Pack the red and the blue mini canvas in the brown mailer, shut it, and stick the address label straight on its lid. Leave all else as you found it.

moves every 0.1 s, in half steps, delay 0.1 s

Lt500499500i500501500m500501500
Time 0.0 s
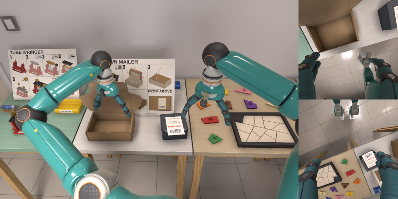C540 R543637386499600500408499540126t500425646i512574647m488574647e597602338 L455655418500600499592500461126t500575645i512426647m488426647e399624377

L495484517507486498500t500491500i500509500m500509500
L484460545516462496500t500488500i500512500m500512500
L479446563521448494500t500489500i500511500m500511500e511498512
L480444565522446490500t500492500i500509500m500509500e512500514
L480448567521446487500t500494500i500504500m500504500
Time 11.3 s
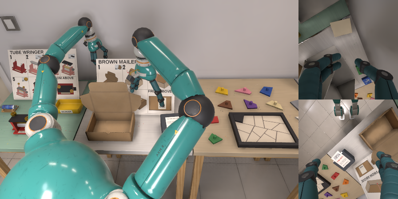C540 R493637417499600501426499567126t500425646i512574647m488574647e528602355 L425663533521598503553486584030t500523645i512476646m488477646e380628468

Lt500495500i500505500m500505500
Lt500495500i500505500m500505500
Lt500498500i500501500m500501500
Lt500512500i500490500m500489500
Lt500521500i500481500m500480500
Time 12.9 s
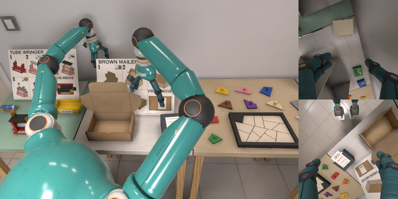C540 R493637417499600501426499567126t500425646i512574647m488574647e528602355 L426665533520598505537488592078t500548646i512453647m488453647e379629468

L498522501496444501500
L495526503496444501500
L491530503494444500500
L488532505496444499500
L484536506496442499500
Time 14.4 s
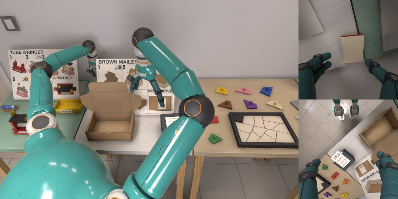C540 R493637417499600501426499567126t500425646i512574647m488574647e528602355 L414695538506598516408499538079t500548646i512453647m488453647e368636467

L492508500500494500500
L500500500
hold
L500502500
L502514501
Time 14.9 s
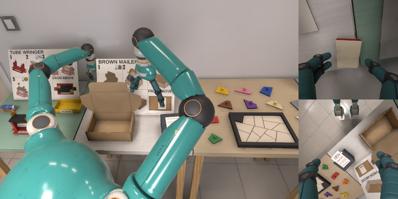C540 R493637417499600501426499567126t500425646i512574647m488574647e528602355 L411698538505598517404500530079t500548646i512453647m488453647e366636466

L501530502500498500500
L503536503
L501534502
L501520502
hold
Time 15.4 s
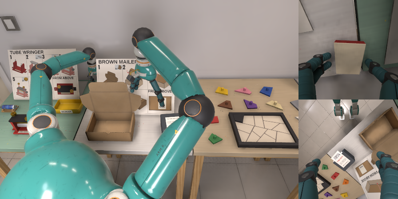C540 R493637418499600501426499567126t500425646i512574647m488574647e528602355 L412705539505598517404500529079t500548646i512453647m488453647e367638467

L500504500
L500504500500500500500
hold
L500502500
L500500500t500496500i500504500m500504500
Lt500495500i500505500m500505500
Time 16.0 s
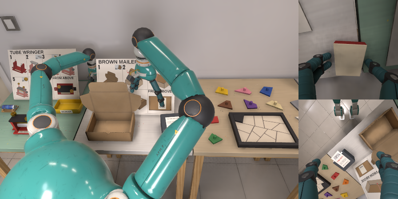C540 R493637417499600501426499567126t500425646i512574647m488574647e528602355 L412706539505598517404501529078t500548646i512453646m488453647e367639467

Li500505500
Lt500497500i500505500m500505500
Lt500496500i500505500m500505500
Lt500496500i500505500m500505500
Lt500495500i500505500m500505500
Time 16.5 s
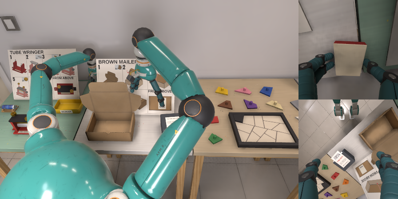C540 R493637417499600501426499567126t500425646i512574647m488574647e528602355 L412706538505598517404500529066t500542646i512458646m488460647e367639467

Lt500495500i500505500m500505500
Lt500501500i500505501m500500499
Lt500500499i500500501
Lt500493499i500504500m500505500
L498500501t500486498i500508499m500510499
Lt500482497i500512498m500513499
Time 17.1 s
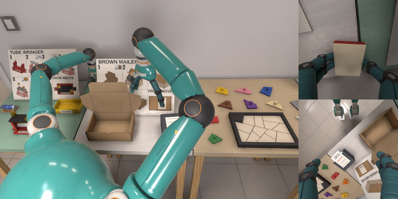C540 R493637417499600501426499567126t500425646i512574647m488574647e528602355 L412706538505598517404500529061t500539645i512461647m488462646e367639467

Lt500484497i500512498
Lt500484497i500513498m500514498
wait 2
L501482498
L501462496
L504448495
L508442494501502502500
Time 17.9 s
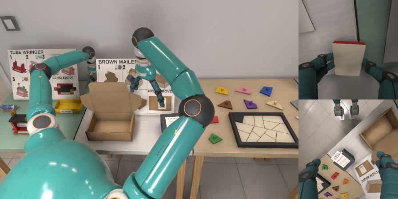C540 R493637418499600501426499567126t500425646i512574647m488574647e528602355 L412702538505598517404500529059t500538645i512462647m488462646e367637467

L512434495503506505500
L516428494503508505500e513474498
L520422496505508506500
L518420495505508506500
L512422493505504504500
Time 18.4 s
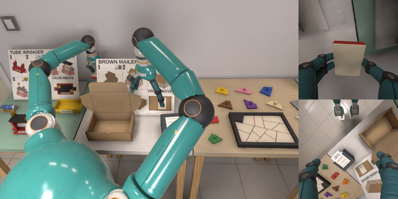C540 R493637417499600501426499567126t500425646i512574647m488574647e528602355 L415683537502598520406496534059t500538645i512462647m488462646e369632466

L509422492508498502500
L500420487511492499500
L491420483513488498500
L485420481516484494500
L482420482517482493500
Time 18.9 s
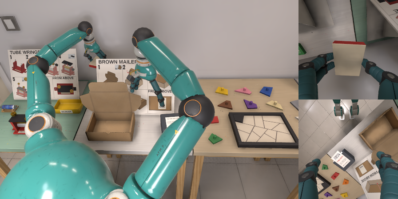C540 R493637417499600501426499567126t500425646i512574647m488574647e528602355 L416661534501596528405492530059t500538645i512462647m488462646e368626464

L482420482517482493500
L483422480516482494500
L483420480516480494500
L485424481514482494500e493480489
L491454489509490497500
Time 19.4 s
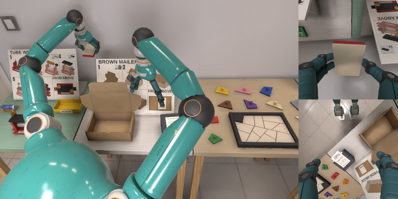C540 R493637417499600501426499567126t500425646i512574647m488574647e528602355 L411639529500590544401495512059t500538645i512462647m488462646e362623460

hold
L499502502
hold
hold
B500498502
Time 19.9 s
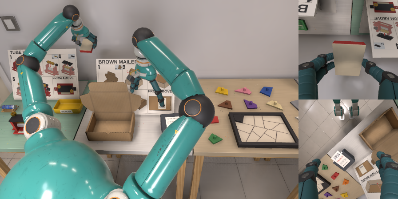C540 R493637418499600501426499567126t500425646i512574647m488574647e528602355 L409633528500588547400496507059t500538645i512462647m488462646e361621459

B500495506
B500492510
B499488513
B499484517
B500481521
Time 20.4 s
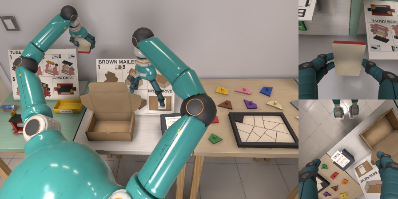C540 R493637417499600500424499565126t500425646i512574647m488574647e530602356 L406633525498588547400496504059t500538645i512462647m488462646e360621455

B500478524
B500476527
B500473531
B500471534
B500469536
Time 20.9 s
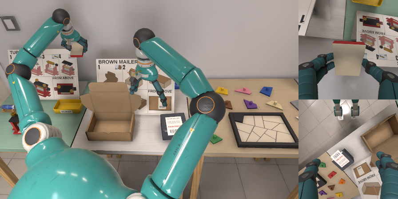C540 R494637416499600500418499558126t500425646i512574647m488574647e537602358 L397633515494588547400496495059t500538645i512462647m488462646e358621441

B500466537
B500464539
B500463541
B500463543
B500463543
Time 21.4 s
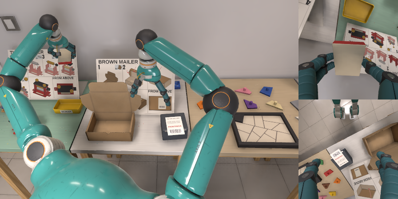C540 R496637414499600500411499546126t500425646i512574647m488574647e546602363 L387633499488588546402496482059t500538645i512462647m488462646e358621418

B500461544
B500461544
B500462543
B500463542
B500464541
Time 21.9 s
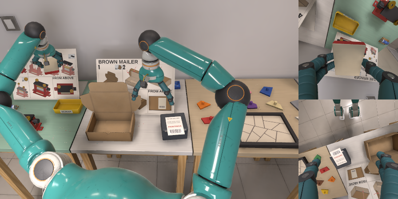C540 R498637411499600500404499529126t500425646i512574647m488574647e556602370 L376633476480588543407496464059t500538645i512462647m488462646e361621393

B500465540
B500466538
B500468536
B500470533
B500473531
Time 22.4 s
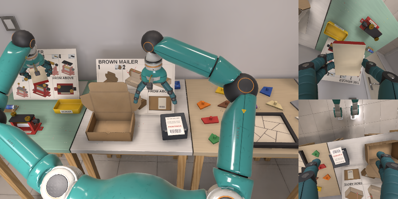C540 R500637410499600500401499515126t500425646i512574647m488574647e564602378 L370633455473588539413496450059t500538645i512462647m488462646e368621372

B499475528
B499478525
B500481521
B500485518
B500488514
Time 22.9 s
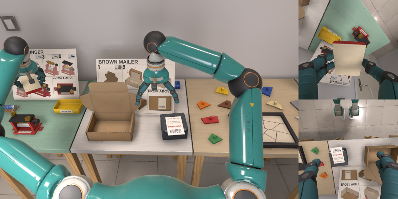C540 R502637409499600500400499504126t500425646i512574647m488574647e569602384 L367633440469588536419496442059t500538645i512462647m488462646e374621357

B500491510
B500494506
L500500500
hold
hold
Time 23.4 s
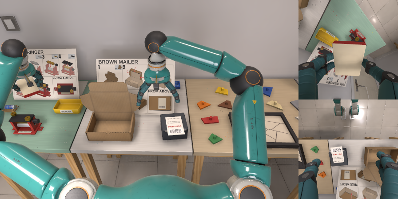C540 R503637409499600500400499501126t500425646i512574647m488574647e570602386 L367633436468588535421496439059t500538645i512462647m488462646e377621353

hold
hold
R547516512501490502500t500504500i500496500m500496500 L538522499496508499500
R591534523501480502500t500512500i500488500m500488500 L571544499493516496500
R611540527501476502500e602536495 L588552500493520496500
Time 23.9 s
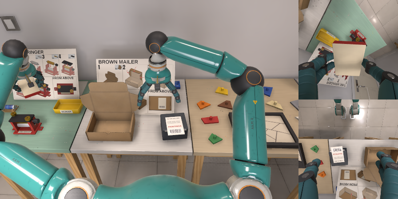C540 R503637409499600500400499500126t500425646i512574647m488574647e574603386 L368633436469588535420496440059t500538645i512462647m488462646e376622353

R609540527501476502500t500510499i500490499m500490499e598536486 L589552498493520496500
R603540525503476503500t500507499i500490499m500490499e594538480 L585552496491518495500
R605540526503476503500t500506500i500489500m500489500e589540475 L584552498491518495500
R606538528503476503500t500506500i500489500m500489500e582540471 L586552499491520495500
R606538528501476502500t500506500i500494500m500494500e575540466 L585552496491520495500
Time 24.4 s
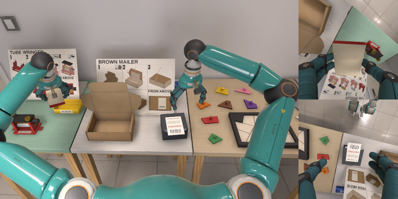C540 R536649418495600503403496475096t500442645i512555646m488555646e601614382 L394649435478592533410494456059t500538645i512462647m488462646e376624354

R605540526502476501500t500507500i500496500m500496500e567538464 L584552498491520495500
R605540526504476501500t500499500i500498500m500498500e562536460 L584552498491520495500
R605538526504476501500t500507501i500491500m500491500e557532457 L583552502492520493500
R607538526504478501500t500503500i500499500m500499500e551530455 L580552505492520493500
R605540528506478502500t500507500i500497500m500497500e544528459 L575554508491520495500
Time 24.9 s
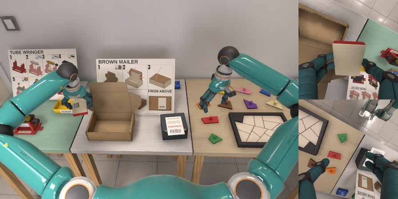C540 R565660425492600504411495454082t500447646i512546646m488546646e620624372 L417664435488595528403495475059t500538645i512462647m488462646e379624361

R605540528506476502500t500501499i500504500m500504500e537524461 L572552511491522495500
R607540526506476502500e529518467 L573552514491522495500
R607538526504476501500t500499500 L571552515491522495500
R605538528506476502500 L568552516491522495500
R605540528506476502500 L564550515491522495500
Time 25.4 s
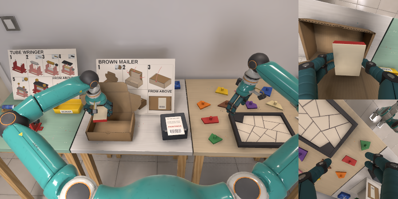C540 R594670433489599506424496435078t500452645i512547647m488547647e629630362 L437678438496598521400497495059t500538645i512462647m488462646e387625373

R603538525506476502500 L541530510495514496500e522504525
R603538525506476500500 L515510505
R605538526508476500500 L502500501
R597536525506478500500
R560522516504486499500
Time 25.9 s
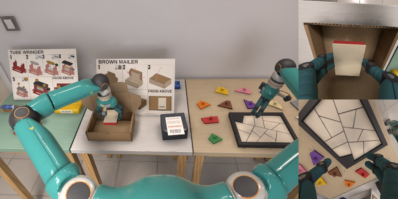C540 R623681440485599509440498420079t500451646i512547647m488547647e631635361 L447685440501599517400500505059t500538645i512462647m488462646e392627379

R519508506
hold
R498498501
hold
L500506500
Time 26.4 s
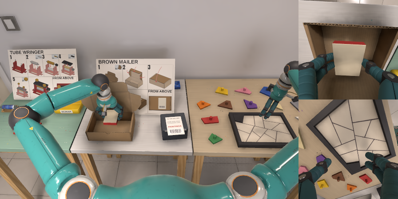C540 R631684442485598510445500416079t500451646i512547647m488547647e631637363 L447685440501598517400500505059t500538645i512462647m488462646e392627379

L495532496
L489560495
L490572497
L494568498
L499552498
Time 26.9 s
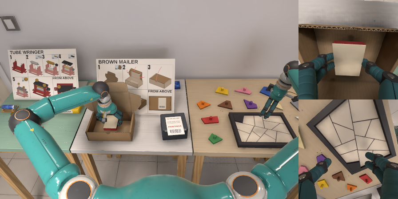C540 R631684442485598510445500416079t500451646i512547647m488547647e631637363 L445696440501599517400500505059t500538645i512462647m488462646e390631379

L501534498t500488498i500510498m500511498
L500516500t500496500i500503500m500504500
L500506500t500501500i500499500m500499500
Lt500502500i500498500m500498500
Lt500503500i500497500m500496500
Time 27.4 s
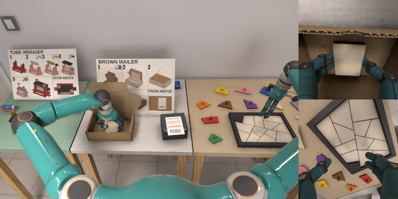C540 R631684442485598510445500416079t500451646i512547647m488547647e631637363 L445704439501598517400500505061t500539646i512461647m488462647e390634380

Lt500504500i500496500m500496500
Lt500505500i500495500m500495500
Lm500497500
Li500498500
hold
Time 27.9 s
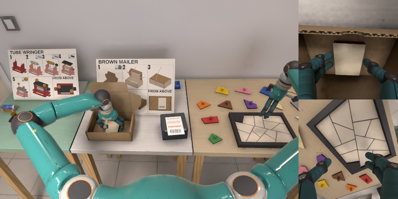C540 R631684442485598510445500416079t500451646i512547647m488547647e631637363 L445704439501598517400500505072t500545646i512456647m488456647e390634380

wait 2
L501462498e498480491
L497424495t500496500i500504500m500504500e498466485
L491412489t500495500i500505500m500505500
L481416482500498500500t500495500i500505500m500505500
L466422469t500498500i500501500m500501500
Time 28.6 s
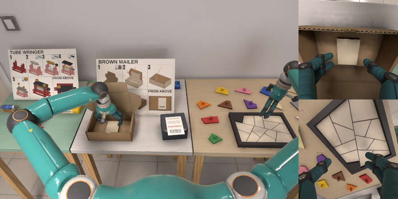C540 R631684442485598510445500416079t500451646i512547647m488547647e631637363 L444692438501598518400500505067t500543646i512458647m488459647e389629377

L460434461t500493500i500505500m500505500
L473460473t500498500i500502500m500502500
L490488491t500493499i500506499m500506499
Lt500502500i500499500m500499500
Lt500502500i500499500
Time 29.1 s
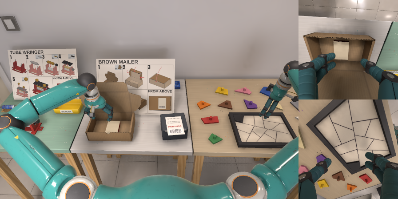C540 R631684442485598510445500416079t500451646i512547647m488547647e631637363 L437678431501598518400500504057t500537645i512463646m488463646e383626368

hold
Lm500499500 B502499507
B507497520
B512494534
L501502504 B517491545
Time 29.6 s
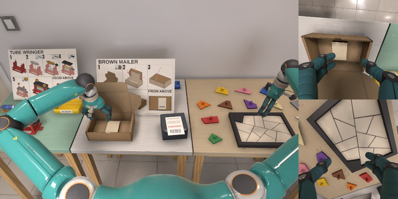C540 R628684446485598510447500415079t500451646i512547647m488547647e630637367 L434678430500598518400500502059t500539645i512462646m488462647e382625367

B520490555
B523489565
B525488571
B526488572
B527487573
